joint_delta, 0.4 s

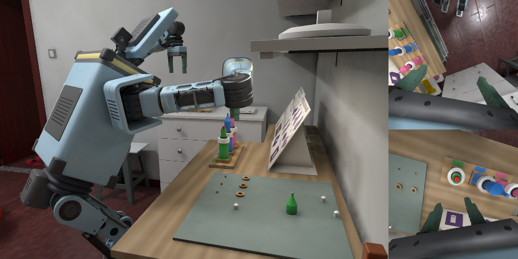R joints 130 53 -85 104 98 -101 79, 502 -277 216, 0 0 -100, 45 89 0, 49. L joints 146 24 -76 84 113 -115 68, 484 120 403, 0 0 -100, 0 100 0, 110. Torso joints 355. Base. Camera -384 -1179 476, 58 78 -24, 80 -60 -3

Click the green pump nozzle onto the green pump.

R459657507580473514418500 B500500500
